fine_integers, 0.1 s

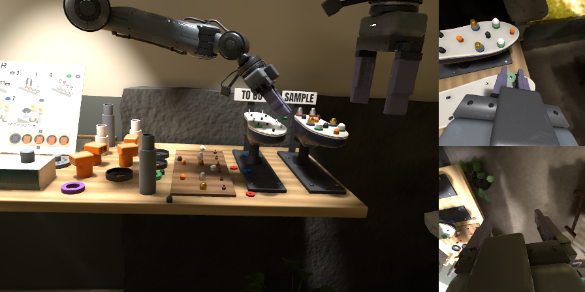R 525 -101 285, 0 0 -100, 0 -100 0, 94. L 480 236 204, 63 -26 -73, -38 -92 0, 22. Base. Camera 239 -600 345, 10 96 -27, 99 -8 6
52512,-10106,28524,31411,0,5,9400,47983,23610,20392,27404,-5456,10886,2181,0,0,0

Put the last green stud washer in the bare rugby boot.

52519,-10093,28532,31416,1,1,9400,47919,23656,20226,27395,-5473,10892,1692,3,0,0
